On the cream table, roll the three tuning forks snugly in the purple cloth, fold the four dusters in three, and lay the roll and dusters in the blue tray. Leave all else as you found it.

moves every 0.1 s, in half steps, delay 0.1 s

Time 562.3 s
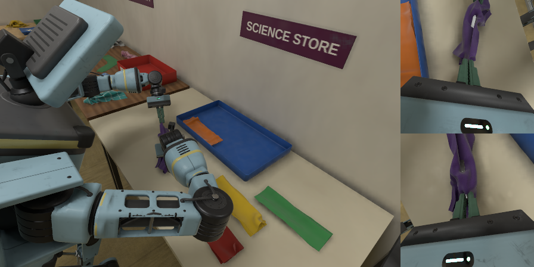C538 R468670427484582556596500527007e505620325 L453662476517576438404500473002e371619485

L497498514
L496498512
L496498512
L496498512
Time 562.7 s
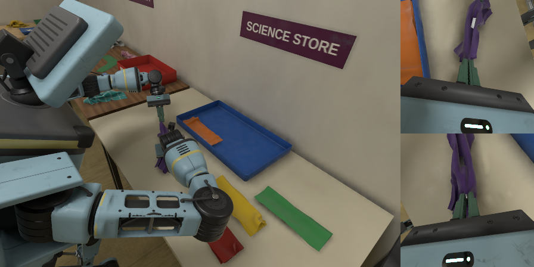C538 R468670427484582556596500527007e505620325 L453662478518576438404500473002e371619485

L497498514
L495496515
L495496515
L496496517
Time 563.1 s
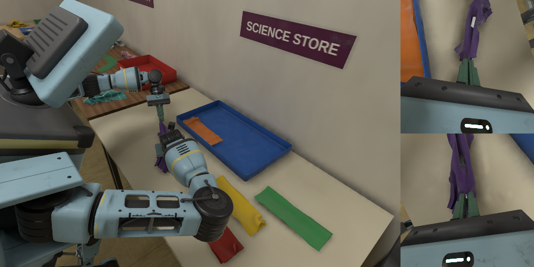C538 R468670427484581556596500527007e505620325 L452662480517576437404500473002e371619485

L496496517
L495496515
L495496515
L496496517
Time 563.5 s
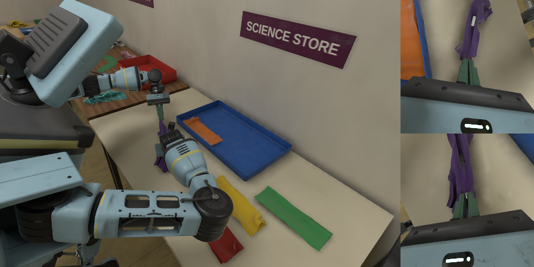C538 R468670427484581556596500527007e505620325 L452662482517576437404500473002e372618485

L496496517
L497496514
L497496514
L496498512
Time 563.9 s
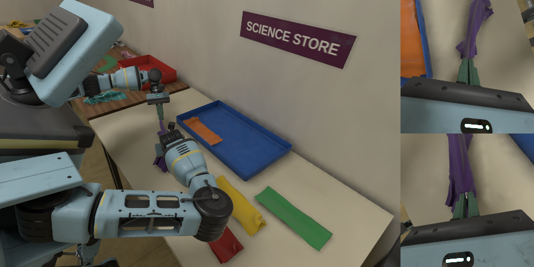C538 R468670427484581556596500527007e505620325 L451662483518576437404500473002e372618485

L497500510
hold
L497498508
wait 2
L499494498
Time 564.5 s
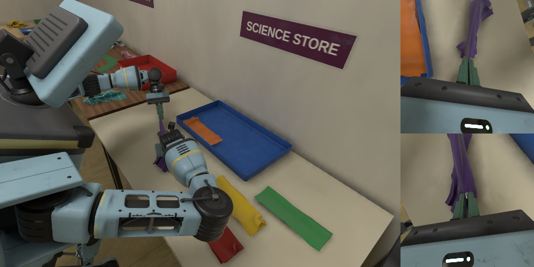C538 R468670427484581556596500527007e505620325 L451662483518576437404500473002e372618485

L504490488
L505484479
L507482474
L508480471
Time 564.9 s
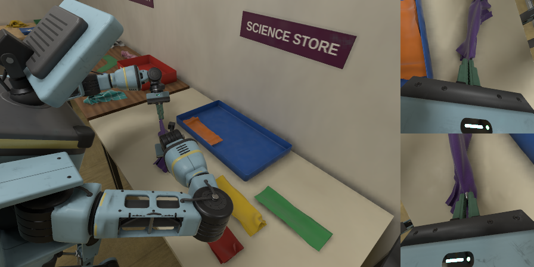C538 R468670426484581556596500527007e505620325 L453659479518576438404500473002e371618486

L509478469
L509474469503498501500e498484505
L510470470503496501500
L509466473505496502500
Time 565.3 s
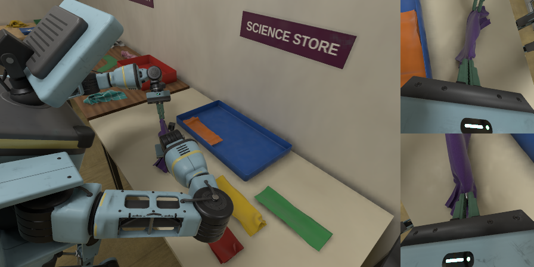C538 R468670426484582556596500527007e505620325 L454655473518577439404500472002e370615486

L509464473508494503500
L509462473512492504500
L509462473512492504500
L510464475510492503500
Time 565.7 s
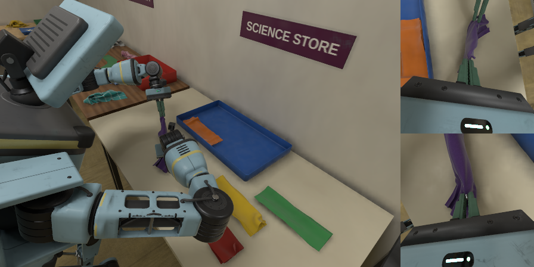C538 R468670426484582555596500527007e505620325 L456647468519582446406500467002e371611487

L508466477508492503500
L508466477508492503500
L510466475508492503500
L510468475507492502500e510472498
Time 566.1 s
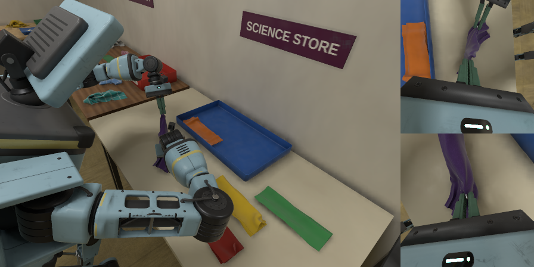C538 R468670426484582556596500527007e505620325 L459639462520586454408500460002e372606487

L508470477505492502500
L506474483505494502500
L506482487505496502500
L503490492
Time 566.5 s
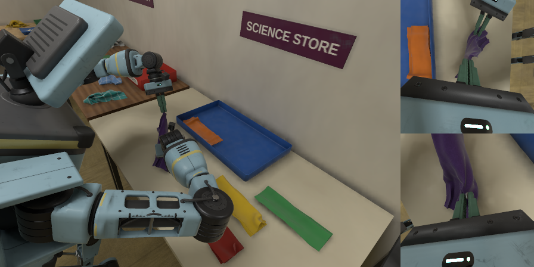C538 R468670426484582556596500527007e505620325 L460635458520589458410500456002e374602486

hold
hold
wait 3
R499502498 L499498498
R499504498 L501502497
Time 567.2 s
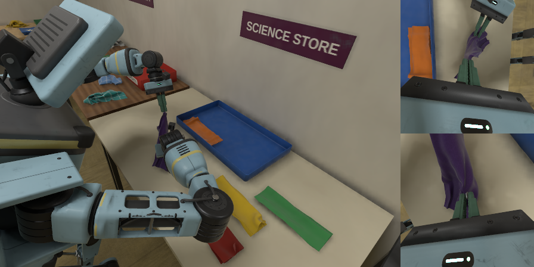C538 R468670426484582556596500527006e505620325 L461634458520589459410500456002e375601486

R499508498 L503506497
R502508499 L504508494
R500508500 L502508495
R499508498 L502508495
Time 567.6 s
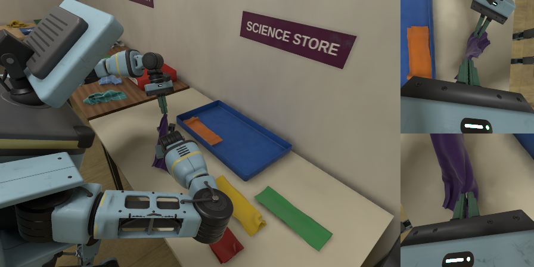C538 R468672426485582556596500527006e505621324 L461636457520589459410500456002e375602486

R499508498 L502508495
R500508500 L504508494
R500508500 L504508494
R499508498 L503508497
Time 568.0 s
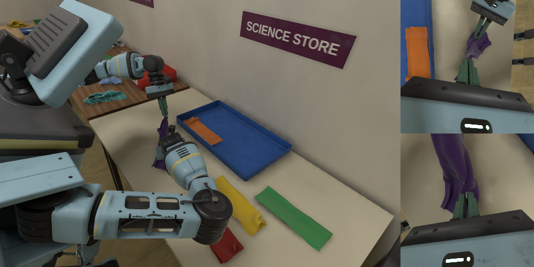C538 R468674426485582555596500527006e505622324 L462638455520589459410500456002e376604485

R501508497 L502508495
R501506497 L502506495
R500504500 L501504497
hold
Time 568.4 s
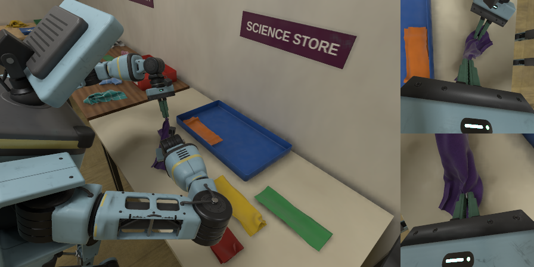C538 R468675425485582555596500527006e504623324 L463640455520589459410500456002e376604485

L500500500
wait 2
R500498500
hold
R500496500
hold
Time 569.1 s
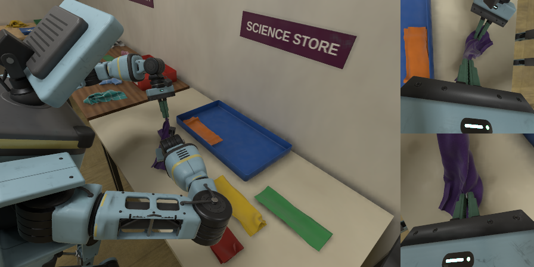C538 R468675425485582555596500527006e504623324 L463640455520589459410500456002e376605485

hold
hold
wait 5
R500498500503500501517
hold
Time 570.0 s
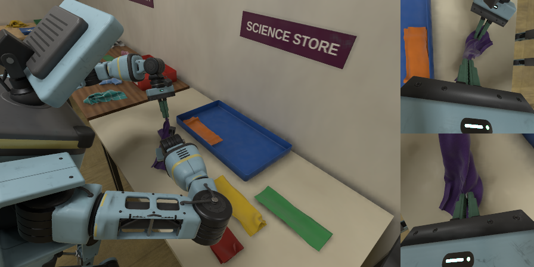C538 R468675426484582555596500527011e504622324 L463640455520589459410500456002e376604485

R499500498500500500500
hold
L500500500
R500500500
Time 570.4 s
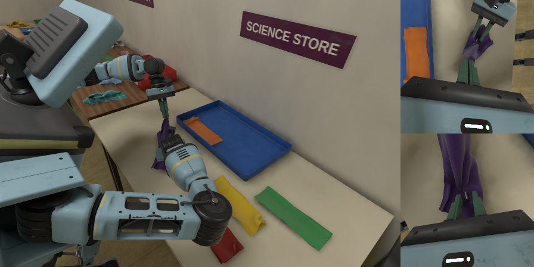C538 R468675425484582555596500527023e504622324 L463640455520589459410500456002e376604485

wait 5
R500502500
hold
hold
hold
R502486495500500500503 L501498497
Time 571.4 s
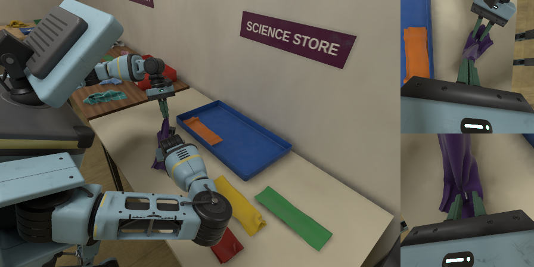C538 R468675425484582555596500527023e504623324 L463640455520589459410500456002e376605485

R504474488500500500505 L502496495
R507466480 L505496490
R508466476 L505496490
R507472474 L506496489
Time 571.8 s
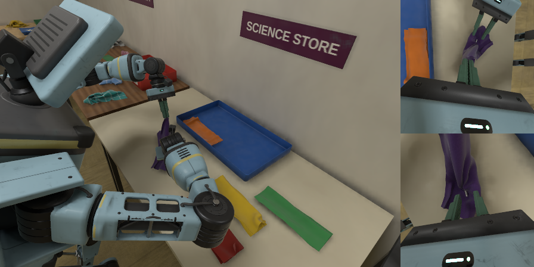C538 R469669422484582555596500527028e506619320 L463639453520589459410500456002e377604485

R506478470 L506496487
R508484465 L507494484
R510486458497500499503 L508494482503500501500
R510486453e502478456 L509494479505500502500
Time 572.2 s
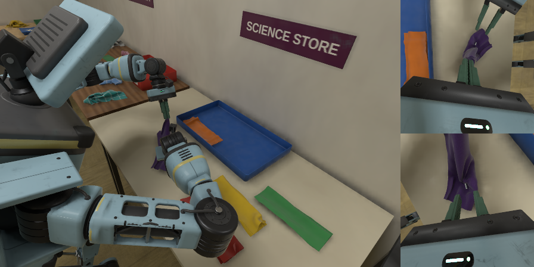C538 R471665415485582555596500527028e506617312 L465638450520589459410500456002e379604484

R510486449496500500500 L509494479505500502500e516482492
R510488447496500500500 L509492479505500502500
R510490447496500500500 L508492477505500502500
R510492447496500500500 L508494477507500502500
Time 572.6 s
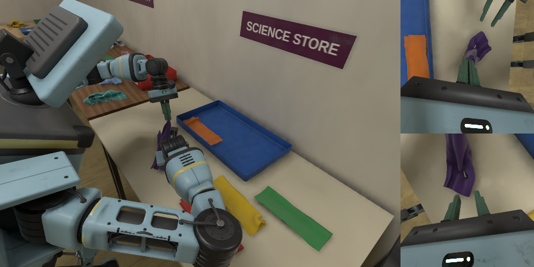C538 R473662403485584553596500527031e506612301 L467637445518591463410500456002e383600482

R510492447495500498500 L509492479508500503500
R509494451495500498500 L509494479
R509494456496498500500 L508494482505500502500
R507496463496500500500 L507496484505500502500
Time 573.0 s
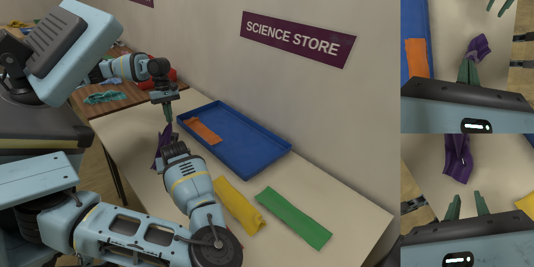C538 R475660392486586550596500527031e504610291 L469636441516593467410500456002e387598479

R506498472496500500500 L506494487
R502500484
R500500496 L501498497500500500500
L500500500
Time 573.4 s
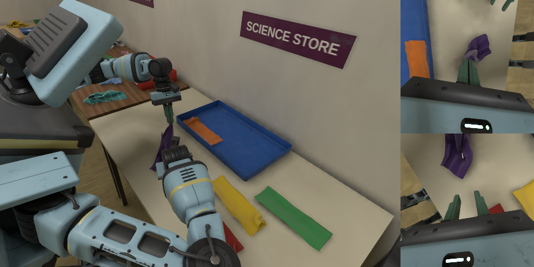C538 R476660388486587548596500527031e503609288 L470635439515594469410500456002e389597478

hold
hold
L501492497
L502486495
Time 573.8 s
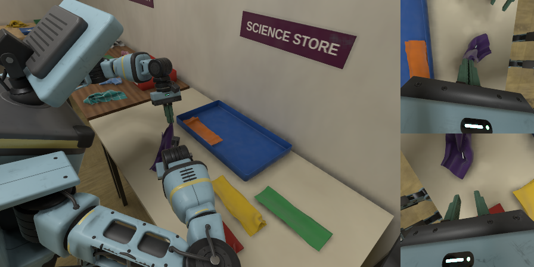C538 R476660388486587548596500527031e503609288 L470635439515594469410500456002e389597478

L503480492
L503478492497498499500
L505476492497496499500
L505474492
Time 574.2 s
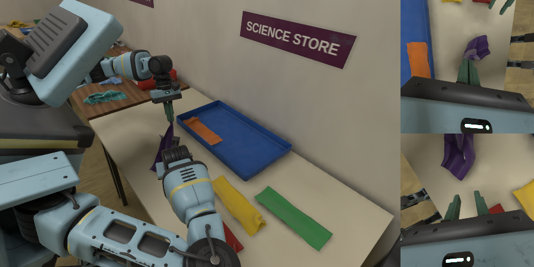C538 R476660388486587548596500527031e503609288 L470631438516593468411500455002e390596477

L505472490499498498500
L503472490497496499500
L503474492
L503474492497498499500e503484497
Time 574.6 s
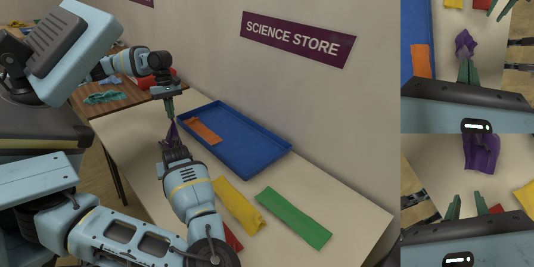C538 R476660388486587548596500527031e503609288 L471625435517593468412500453002e391593476

Re500498500 L503474492497498499500e501482497
L502474493497498499500
L502470493497498497500
L502476493497496499500
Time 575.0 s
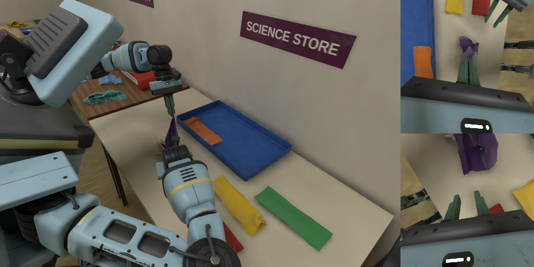C538 R476660388486587548596500527031e503609288 L472620434518592466412500452002e391590475

L502472495497496499500
L502474493497498499500
L500478496497498497500
L500478496
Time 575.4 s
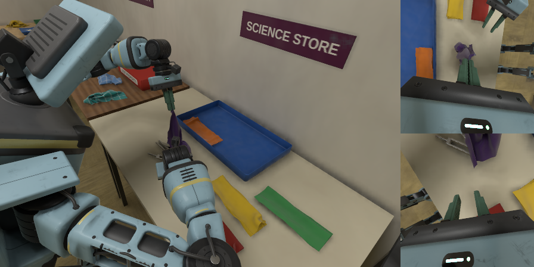C538 R476660388486587548596500527031e503609288 L472615433520592465413500450002e392588475

L501482497497498499500
L500486496
L499492498
hold
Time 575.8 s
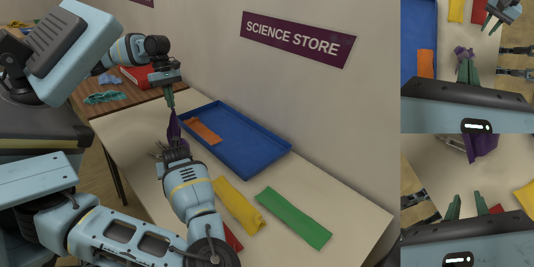C538 R476660388486587548596500527031e503609288 L473612432521591464414500449002e392587475

hold
hold
hold
hold
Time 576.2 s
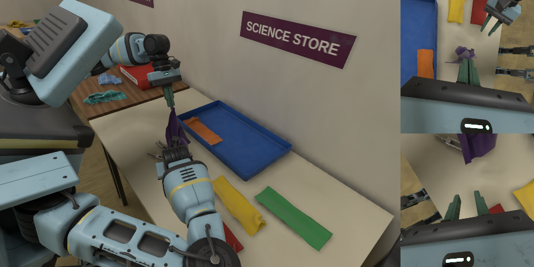C538 R476660388486587548596500527031e503609288 L472611432521591464414500449002e392587475

hold
hold
hold
hold
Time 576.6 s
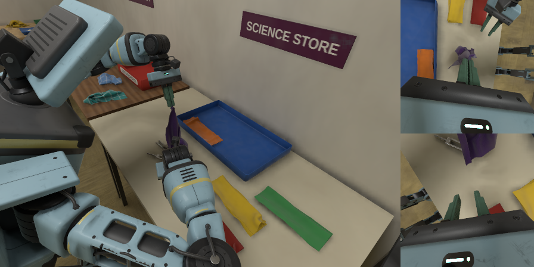C538 R476660388486587548596500527031e503609288 L472611432521591464414500449002e392587475

hold
hold
hold
hold
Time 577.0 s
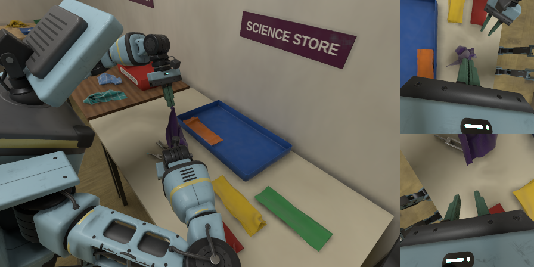C538 R476660388486587548596500527031e503609288 L472611432521591464414500449002e392587475

hold
hold
hold
hold
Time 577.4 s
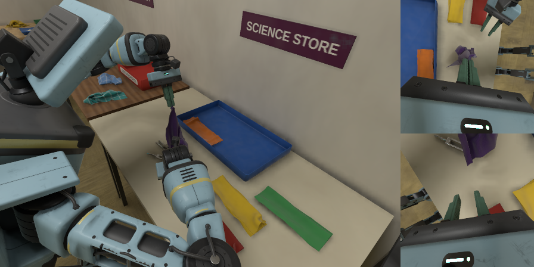C538 R476660388486587548596500527031e503609288 L472611432521591464414500449002e392587475

hold
hold
hold
hold
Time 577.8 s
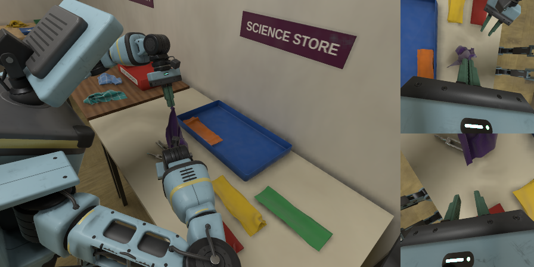C538 R476660388486587548596500527031e503609288 L472611432521591464414500449002e392587475

hold
hold
hold
hold
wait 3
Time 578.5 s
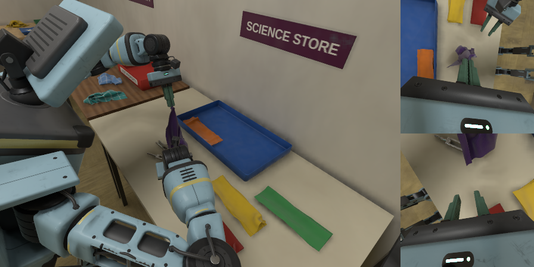C538 R476660388486587548596500527031e503609288 L472611432521591464414500449002e392587475

hold
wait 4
R502496499506500500500 L500490500497500499500
R504494499511502502500 L500480500494500496500
R505492496517502504500 L499472498492500495500
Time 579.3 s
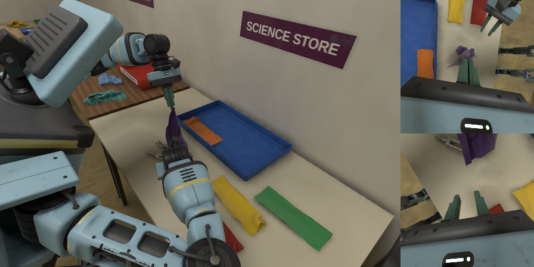C538 R476660388486585551596499527031e502609285 L472610432522590463414500449002e392587475

R504490499519502505503 L499470498490500495500
R504488499521502505500 L499466498489500494500e491494505
R504486500522502507500 L500466500489498494500e491494505
R504486500522504507500 L500464500489498494500e493496505
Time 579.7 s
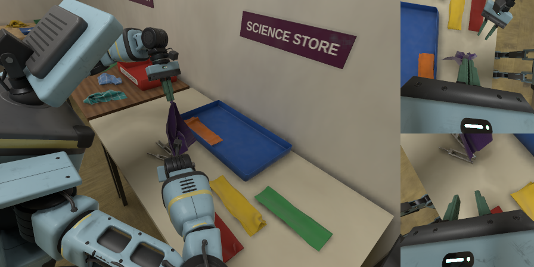C538 R477657388484576562597499526034e499609277 L472604432526586457414500449002e390586476

R504486500522504507500 L499466498487500494500e495498504
R504486500521502505500 L499466498486500492500e490496506
R503486503521502505503 L499468498486500492500
R501482504523502504500 L497466497486500492500
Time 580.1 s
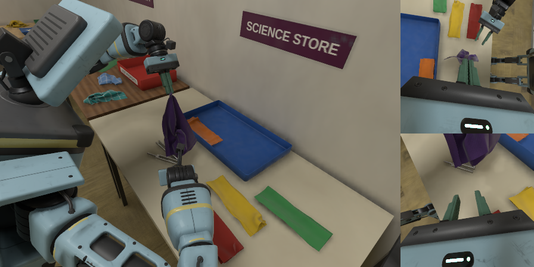C538 R478655388483565574597500523034e495609271 L472597432530581449414500449002e388585477

R503478503524502506500 L494462496486500491500
R502480506522502507500 L493466494486500491500
R502480506521502505500 L494466496484500491500
R502482506521502505500 L494468496486500492500
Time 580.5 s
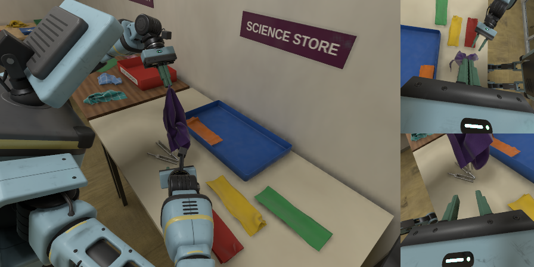C538 R478650389481551584598500522037e493609267 L471589430535573441414500449002e386587478

R502484506519502505503 L494472496486500492500
R502486506516502502500 L495476493489500494500
R501488504511502502500 L497482497492500495500
L497490499
